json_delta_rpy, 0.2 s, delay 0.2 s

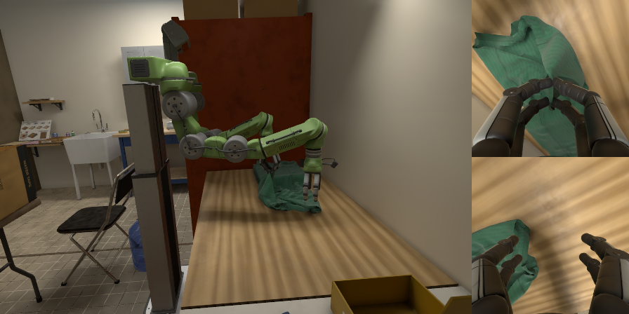R 591 -287 136, 0 0 -100, -44 -90 0, 99, tips 18 -58 146, 18 57 147, -18 58 147, -18 -57 146. L 479 -15 150, 13 -1 -99, -81 58 -12, 0, tips 19 8 145, 18 -4 143, -18 -8 145, -18 7 144. Base. Camera 245 -1193 533, 5 97 -25, 100 -6 -5

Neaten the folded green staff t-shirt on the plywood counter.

{"left": {"position": {"x": 18.3, "y": -3.6, "z": -10.1}, "rotation": {"roll": 0.4, "pitch": 1.8, "yaw": -1.9}}}
